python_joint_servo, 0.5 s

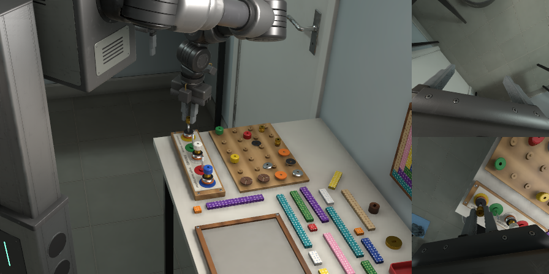R joints 69 21 -106 94 -64 -20 -19, 444 -138 97, 0 5 -100, 0 -100 -5, 17. L joints 38 -6 -6 65 -3 -103 11, 633 172 170, 0 0 -100, 0 100 0, 110. Torso joints 888. Camera -801 -832 1010, 73 37 -57, 48 -88 3
right.servo_j([1.199, 0.359, -1.857, 1.637, -1.119, -0.358, -0.331])
right.gripper.move(0.017)
left.servo_j([0.671, -0.098, -0.105, 1.128, -0.051, -1.805, 0.192])
left.gripper.move(0.110)
torso.move(0.888)

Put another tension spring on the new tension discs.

right.servo_j([1.183, 0.353, -1.863, 1.609, -1.101, -0.361, -0.355])
right.gripper.move(0.000)
